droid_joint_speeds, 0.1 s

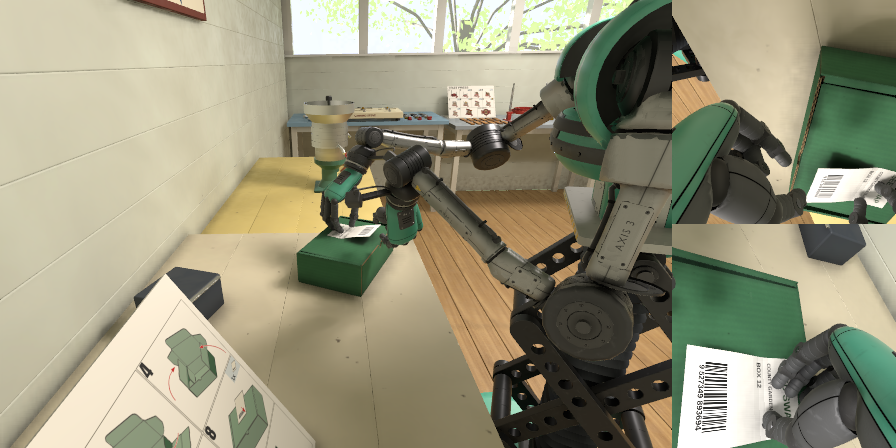R joints 48 17 -47 80 51 -73 -18, 530 -11 93, -6 -10 -99, 53 84 -12, 21, tips 15 29 124, 21 65 125, 4 65 125, -12 65 122, -28 67 109. L joints 5 13 -14 124 37 -97 170, 415 62 134, 59 -70 -40, 45 -12 89, 12, tips 15 -28 124, 15 -66 126, 6 -43 74, -10 -40 66, -21 -39 60. Torso joints 305. Base. Camera 184 785 470, 39 -83 -40, -91 -42 -1

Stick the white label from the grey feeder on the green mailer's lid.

[0.00, -0.01, 0.00, 0.00, 0.00, 0.00, 0.00, 0.62, 0.000, 0.000, 0.000, 0.000, 0.000, 0.000, 0.000, 0.000, 0.000, 0.000, 0.000, 0.000, 0.000, 0.000, 0.000, -0.16, 0.14, 0.58, 0.42, 0.40, -0.42, -0.11, 0.88, 0.000, 0.000, 0.000, 0.000, 0.000, 0.000, 0.000, 0.000, 0.000, 0.000, 0.000, 0.000, 0.000, 0.000, 0.000, -0.001, 0.000, 0.000, 0.00]
